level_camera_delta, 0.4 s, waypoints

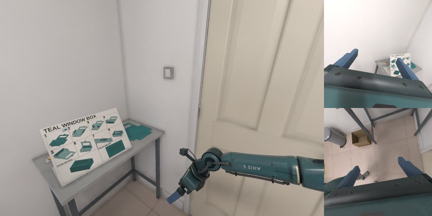R 61 487 402, -52 84 16, 51 16 85, 110. L -595 84 86, -40 7 92, 92 3 40, 110. Base. Head -2 20. Camera 1388, 0 34 94, 100 0 0

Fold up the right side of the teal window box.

R572532531507519480500 L497505496496498502500
